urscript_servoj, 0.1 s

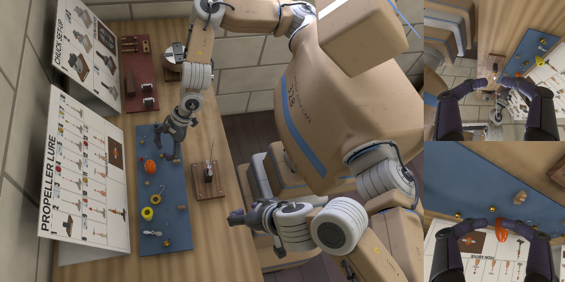R joints 100 8 -107 90 -59 -15 58, 497 -49 43, 43 18 -89, -39 92 0, 20, tips 0 -19 130, 0 18 131. L joints 119 68 -83 131 -73 32 2, 316 239 214, 12 -49 -86, 97 24 0, 22, tips 0 20 130, 0 -19 130. Torso joints 444. Base. Camera 507 487 944, -17 -52 -84, -98 20 8
servoj([1.7534, 0.1367, -1.8762, 1.5680, -1.0302, -0.2704, 1.0081]) # right
rq_move(214) # right
set_thumb([0.000, -0.019, 0.130]) # right
set_index([0.000, 0.018, 0.131]) # right
servoj([2.0706, 1.1808, -1.4454, 2.2935, -1.2817, 0.5603, 0.0275]) # left
rq_move(211) # left
set_thumb([0.000, 0.020, 0.130]) # left
set_index([0.000, -0.019, 0.130]) # left
set_torso([0.444])
set_base([0.000, 0.000, 0.0000])

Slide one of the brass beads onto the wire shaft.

servoj([1.7398, 0.1249, -1.8789, 1.5456, -1.0403, -0.2939, 1.0479]) # right
rq_move(215) # right
set_index([0.000, 0.018, 0.130]) # right
servoj([2.0706, 1.1814, -1.4452, 2.2944, -1.2811, 0.5601, 0.0277]) # left
set_index([0.000, -0.019, 0.131]) # left
set_base([0.000, 0.000, -0.0001])
